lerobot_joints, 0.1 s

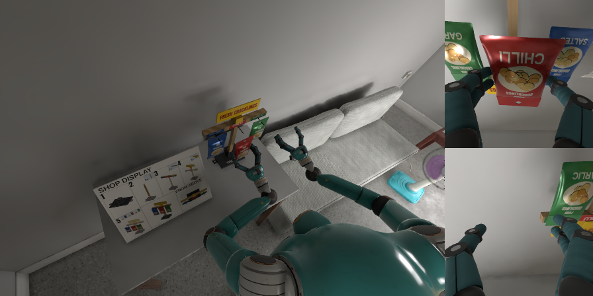R joints 40 40 -48 92 -84 -35 38, 622 -117 214, 89 35 28, -37 93 -1, 112, tips 0 -65 146, 12 64 147, -12 64 147. L joints 37 21 -54 98 -73 -85 -3, 541 134 205, 90 36 26, -37 93 0, 90, tips 0 56 145, 12 -51 146, -12 -51 146. Torso joints 468. Base. Camera 43 382 968, 56 -16 -81, -16 -98 9
{"right_j1.pos": 40.3, "right_j2.pos": 39.8, "right_j3.pos": -48.5, "right_j4.pos": 92.3, "right_j5.pos": -83.8, "right_j6.pos": -35.2, "right_j7.pos": 38.1, "right_grip.pos": 89, "right_thumb_x.pos": 0.0, "right_thumb_y.pos": -65.0, "right_thumb_z.pos": 145.6, "right_index_x.pos": 11.5, "right_index_y.pos": 64.1, "right_index_z.pos": 146.5, "right_middle_x.pos": -11.5, "right_middle_y.pos": 63.9, "right_middle_z.pos": 146.9, "left_j1.pos": 36.9, "left_j2.pos": 20.9, "left_j3.pos": -54.0, "left_j4.pos": 97.7, "left_j5.pos": -73.1, "left_j6.pos": -84.6, "left_j7.pos": -2.9, "left_grip.pos": 71, "left_thumb_x.pos": 0.0, "left_thumb_y.pos": 55.9, "left_thumb_z.pos": 145.4, "left_index_x.pos": 11.5, "left_index_y.pos": -50.7, "left_index_z.pos": 146.4, "left_middle_x.pos": -11.5, "left_middle_y.pos": -51.3, "left_middle_z.pos": 146.4, "t1.pos": 468.4, "forward.pos": 0.0, "left.pos": 0.0, "turn_left.pos": 0.0}

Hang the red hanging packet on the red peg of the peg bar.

{"right_j1.pos": 40.2, "right_j2.pos": 39.7, "right_j3.pos": -48.6, "right_j4.pos": 92.1, "right_j5.pos": -84.1, "right_j6.pos": -35.2, "right_j7.pos": 38.4, "right_grip.pos": 89, "right_thumb_x.pos": 0.0, "right_thumb_y.pos": -65.8, "right_thumb_z.pos": 145.6, "right_index_x.pos": 11.5, "right_index_y.pos": 64.8, "right_index_z.pos": 146.3, "right_middle_x.pos": -11.5, "right_middle_y.pos": 64.3, "right_middle_z.pos": 146.8, "left_j1.pos": 39.1, "left_j2.pos": 22.0, "left_j3.pos": -53.7, "left_j4.pos": 94.4, "left_j5.pos": -71.7, "left_j6.pos": -80.6, "left_j7.pos": 0.1, "left_grip.pos": 59, "left_thumb_x.pos": 0.0, "left_thumb_y.pos": 40.7, "left_thumb_z.pos": 145.7, "left_index_x.pos": 11.5, "left_index_y.pos": -41.8, "left_index_z.pos": 146.5, "left_middle_x.pos": -11.5, "left_middle_y.pos": -35.5, "left_middle_z.pos": 146.4, "t1.pos": 469.0, "forward.pos": 0.0, "left.pos": -0.1, "turn_left.pos": 0.0}
